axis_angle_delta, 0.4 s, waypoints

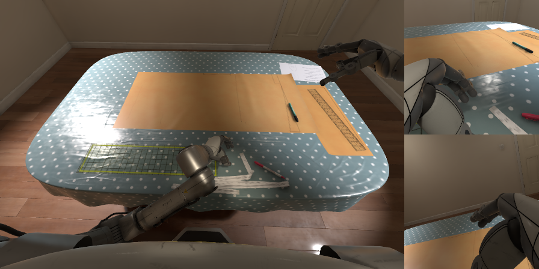R 580 -337 404, 29 77 -57, 96 -27 13, 104, tips 9 -10 133, 26 112 135, 7 113 135, -11 43 71. L 459 -98 85, 2 -57 -82, -100 6 -7, 59, tips 12 -13 134, 26 -89 135, 7 -88 135, -11 -43 72. Camera 127 0 663, 59 2 -80, 3 -100 0

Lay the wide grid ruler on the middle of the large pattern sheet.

right position: 0.0 0.0 0.0; rotation: -0.55 -0.83 -0.12 0.1; thumb: 0.0 0.0 0.0; index: 0.0 0.0 0.0; ring: 0.0 0.0 0.0
left position: 0.2 0.5 -1.5; rotation: 0.56 -0.79 -0.26 0.1; gripper: 5.9; thumb: 0.0 0.0 0.0; index: 0.0 0.1 0.0; ring: 0.0 0.0 0.0
